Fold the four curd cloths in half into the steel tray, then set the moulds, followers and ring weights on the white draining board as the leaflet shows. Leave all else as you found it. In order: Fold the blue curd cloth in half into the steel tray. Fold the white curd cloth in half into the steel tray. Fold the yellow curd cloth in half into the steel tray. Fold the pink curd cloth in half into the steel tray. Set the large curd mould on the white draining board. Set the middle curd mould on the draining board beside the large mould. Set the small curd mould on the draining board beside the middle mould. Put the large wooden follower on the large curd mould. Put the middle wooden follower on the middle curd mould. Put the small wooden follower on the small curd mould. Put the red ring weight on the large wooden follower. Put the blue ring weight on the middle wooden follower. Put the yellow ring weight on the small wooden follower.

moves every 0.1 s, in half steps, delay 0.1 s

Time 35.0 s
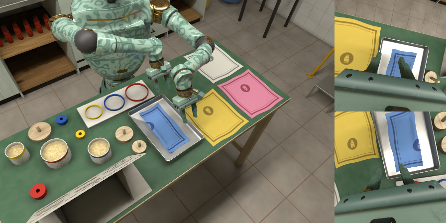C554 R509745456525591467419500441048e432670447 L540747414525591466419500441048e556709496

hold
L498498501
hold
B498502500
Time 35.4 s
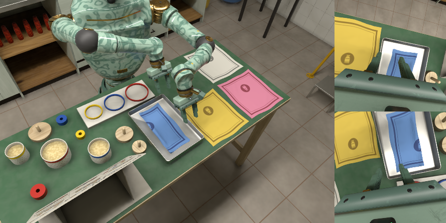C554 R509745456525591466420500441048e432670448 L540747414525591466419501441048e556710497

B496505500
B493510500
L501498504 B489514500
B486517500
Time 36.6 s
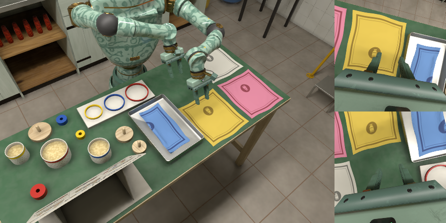C554 R525745485525591466419500441048e448670475 L556747443525591466419501441048e571709524

B467541500
B466542500
B465543499
B466542499
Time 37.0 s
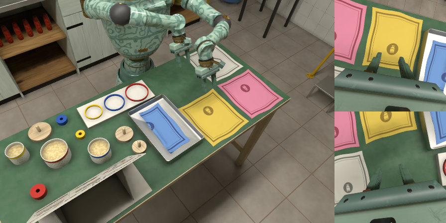C554 R537745504525591466419500441048e458670494 L567747462525591466419500441048e582709543

B465543499
B466542500
B467541500
B468540500
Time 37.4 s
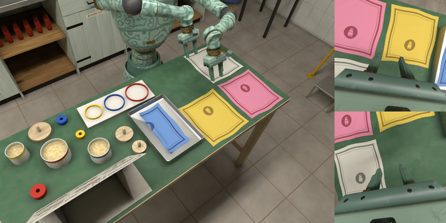C554 R548745524525591466419500441048e470670514 L578747482525591466419501441048e594709562

B469538499
B471536499
B472534499
B475532500
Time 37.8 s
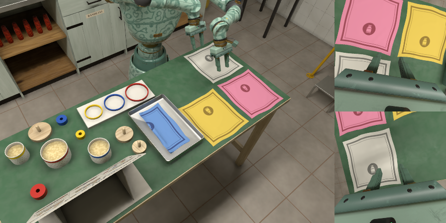C554 R558745542525591466419500441048e480670532 L588747499525591466419500441048e604709580

B477529500
B479526500
B482521500
B486518500
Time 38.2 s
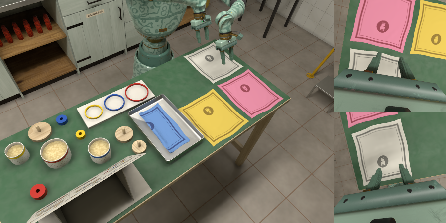C554 R565745555525591466419500441048e488670546 L596747513525591466419500441048e612709594

B488515500
B491511500
B495506500
B498503500
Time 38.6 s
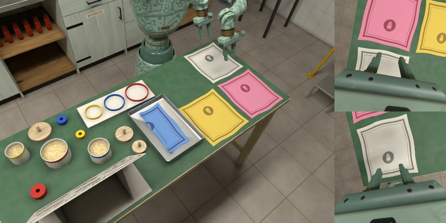C554 R569745561525591466419500441048e492670554 L600747519525591466419500441048e616709602

hold
hold
hold
hold
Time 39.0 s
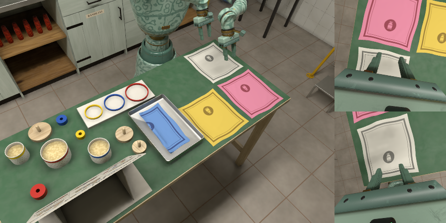C554 R569745561525591466419500441048e492670554 L600747519525591466419501441048e616709602

hold
R501508502 L501508502
R499518502 L501518504
R499528504 L501528504
R499532504 L501532504
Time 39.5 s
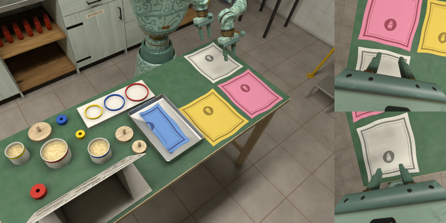C554 R569748561525591466419500441048e493672554 L600750519525591466419501441048e617711603

R500540506 L502538506
R502544506500498500500 L502544506500498500500
R500548506 L502548506
R499548504 L502548506
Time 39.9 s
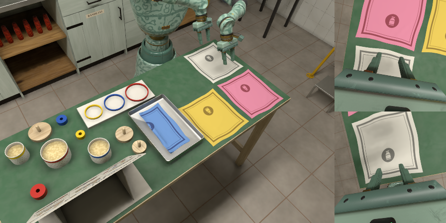C554 R569755562525591466419500441048e495676554 L600757520525591466419501441048e617715604

R500546506 L502546506498500501500
R502546506 L502546506
R502542506 L502542506
R499538504500498500500 L502536506500498500500
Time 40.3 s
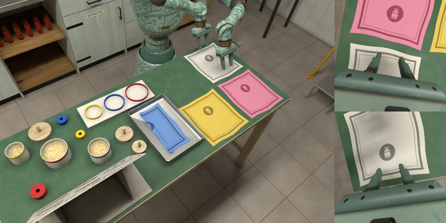C554 R570767563525591466420500441048e498683554 L601769521525591466419500441048e617721606

R499528502 L502528506
R499520502 L501522504
R499510502 L501512502
hold
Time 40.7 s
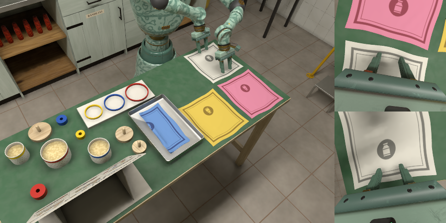C554 R570772564526591466420500440048e499686554 L601775522526591466420500440048e616724607

hold
hold
R501500502 L499500502
R500502500 L498502501
R500504500 L500504500
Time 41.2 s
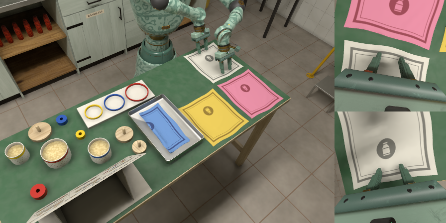C554 R570773564526591466420500440048e499687554 L601775522526591466420500440048e616724607

R498504501 L500506500
R499504502 L499506502
R501504502 L499504502
R500504500 L498506501
